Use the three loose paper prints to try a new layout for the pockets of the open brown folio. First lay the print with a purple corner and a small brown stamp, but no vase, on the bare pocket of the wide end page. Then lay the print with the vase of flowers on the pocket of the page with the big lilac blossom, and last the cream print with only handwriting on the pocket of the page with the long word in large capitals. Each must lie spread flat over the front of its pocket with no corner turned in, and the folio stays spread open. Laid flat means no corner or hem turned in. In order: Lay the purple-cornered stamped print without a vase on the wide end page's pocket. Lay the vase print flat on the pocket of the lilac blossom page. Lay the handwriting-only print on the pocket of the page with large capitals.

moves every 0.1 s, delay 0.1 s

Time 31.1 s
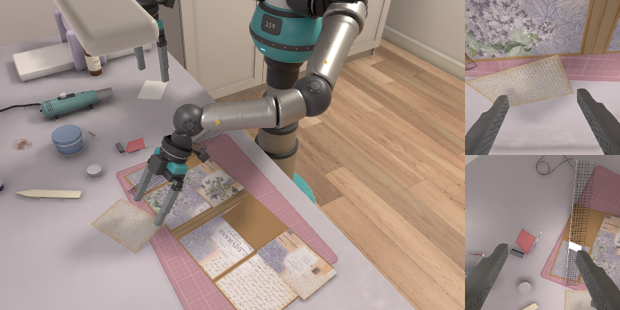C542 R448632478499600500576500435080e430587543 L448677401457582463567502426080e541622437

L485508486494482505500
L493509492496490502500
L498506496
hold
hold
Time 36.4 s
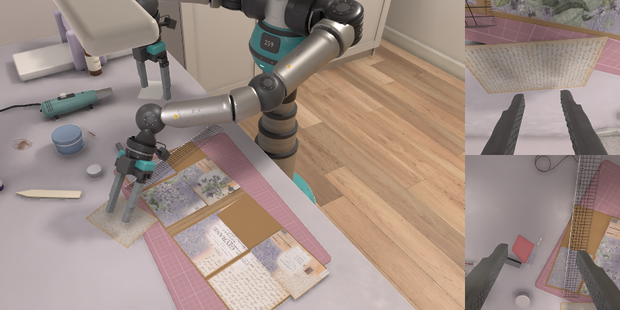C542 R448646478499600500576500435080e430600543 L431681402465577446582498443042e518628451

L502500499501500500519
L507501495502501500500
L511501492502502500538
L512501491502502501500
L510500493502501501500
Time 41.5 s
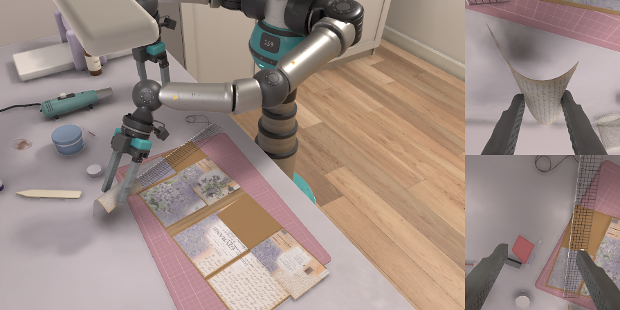C542 R448646478499600500576500435080e430600543 L432667405463578450580499440041e521624446

L541498502500505500500
L543498502501505500500
L543498502501505500500
L542498502500505500500
L543498502500505499500
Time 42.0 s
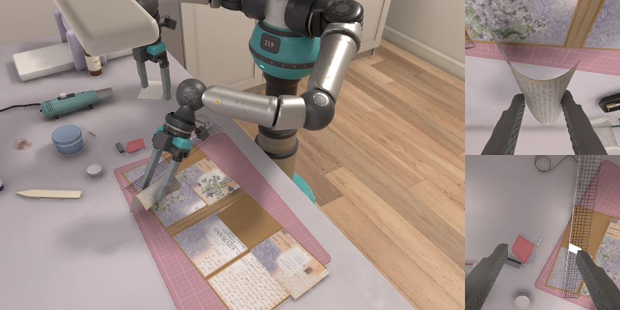C542 R448646478499600500576500435080e430600543 L454666405459578453574499433041e546629433

L543498502500506499500e547497491
L543498502500506500500
L542498502501505500500
L542497502501505499500
L542498502500505499500
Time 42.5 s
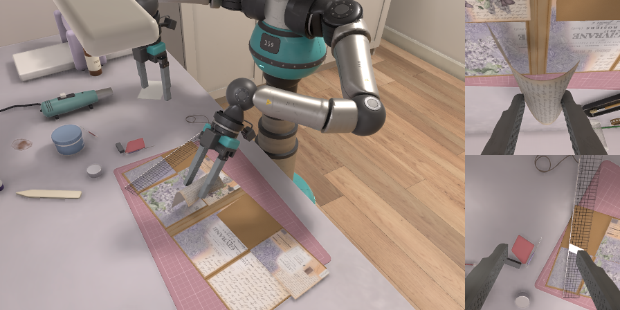C542 R448646478499600500576500435080e430600543 L478664407455578458567498426041e572629429

L541500499500504500500
L538503497500504500500
L534507493500504500500
L529511489
L523515484500501500500
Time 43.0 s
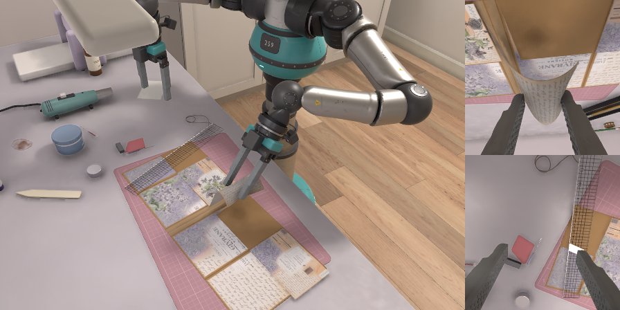C542 R448646478499600500576500435080e430600543 L500665405452579461560498420041e597624433

L517518482
L514521483
L512521485500500500503
L509520488
L507519490
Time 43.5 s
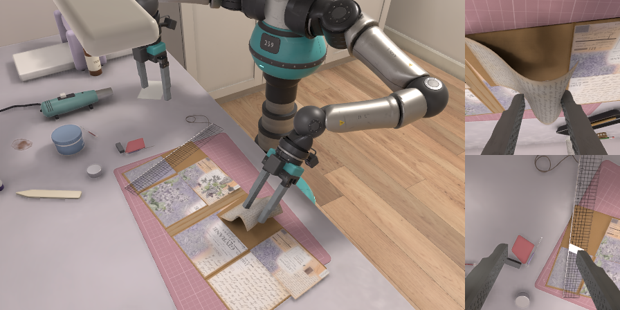C542 R448646478499600500576500435080e430600543 L510675397451578462559498419044e604623437

L504514493
L503509497
L501504499
hold
hold
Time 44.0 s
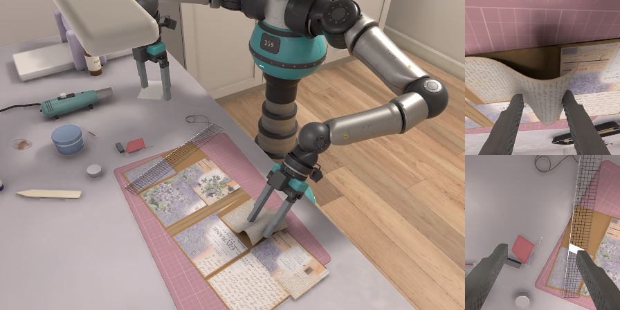C542 R448646478499600500576500435080e430600543 L512682394451579462559498419044e605624438

L500500500
L500501500500500500505
L500504499499500499500
L501507499499500499509
L500507499499500499500
L499505500500500500504
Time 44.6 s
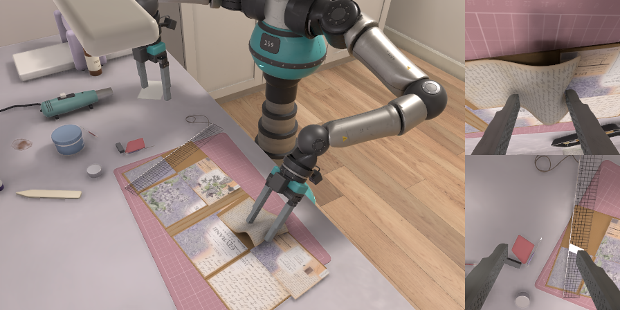C542 R448646478499600500576500435080e430600543 L512684393452579461559497420053e605625438

L498503502
L498502503500500500513
L497501504
L497500505500500500514
L497500505
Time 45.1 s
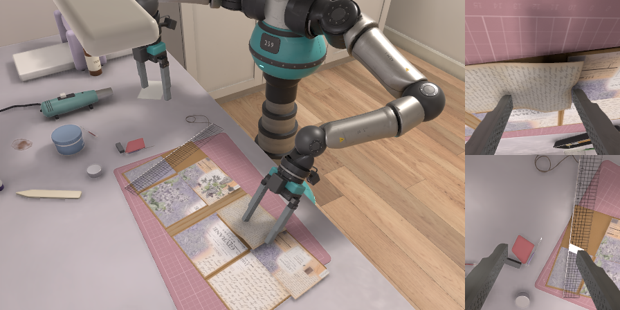C542 R448646478499600500576500435080e430600543 L511685395452579461559497419075e604626437

L497500503
L499498501
L500496500
hold
hold
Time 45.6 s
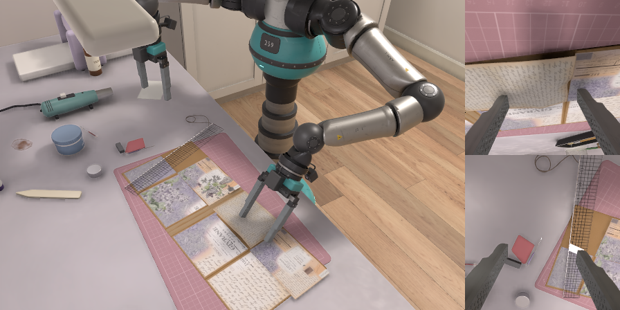C542 R448646478499600500576500435080e430600543 L510684396452579461559497419080e603626437

L500499500
hold
hold
hold
L500494500501500500500
L500487501
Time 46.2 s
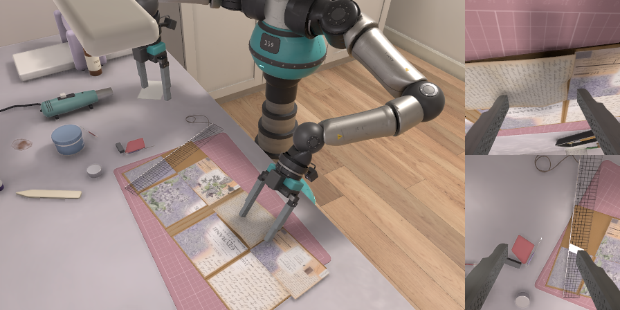C542 R448646478499600500576500435080e430600543 L510684396452579461559497419080e603626437

L502476502502500498500
L504467503504500496500
L506460504506500492500e493484493
L508459506509500490500
L509460508510500489500
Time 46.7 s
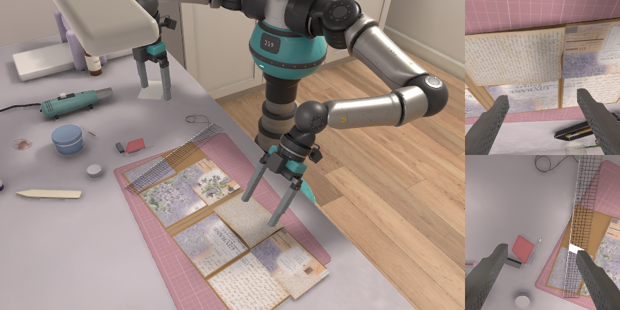C542 R448646478499600500576500435080e430600543 L512669397457584466559498419080e603620436

L509464508510500489500
L507473506508500491500
L505483504505500494500
L503492502503500497500
hold
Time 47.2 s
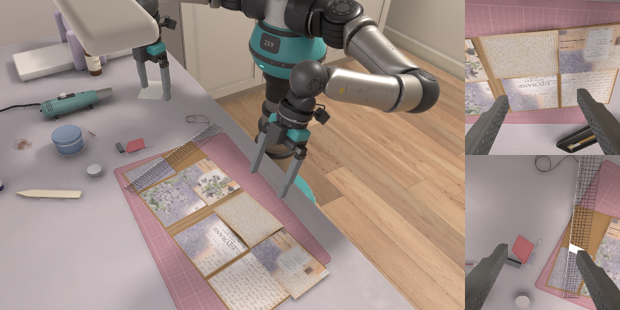C542 R448646478499600500576500435080e430600543 L516652400473594480559500419080e595615431

hold
hold
hold
hold
hold
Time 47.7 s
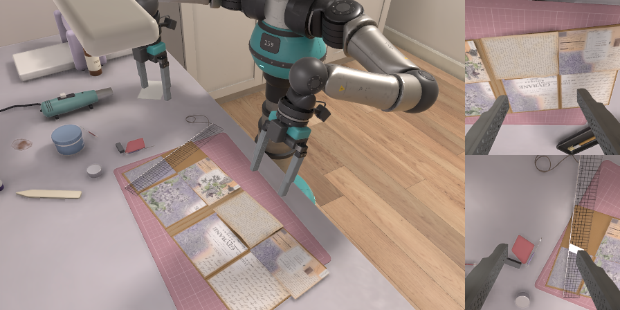C542 R448646478499600500576500435080e430600543 L516652400473594481559500419080e594615431

hold
hold
hold
hold
hold
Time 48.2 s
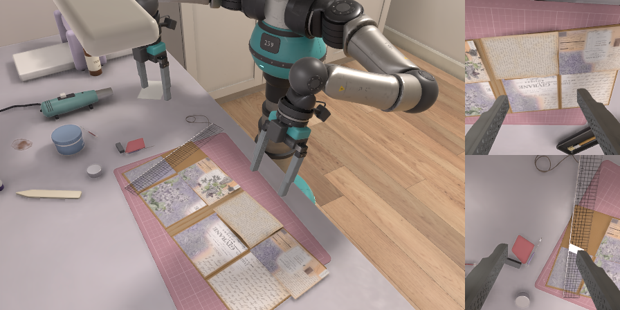C542 R448646478499600500576500435080e430600543 L516652400473594481559500419080e594615431

done
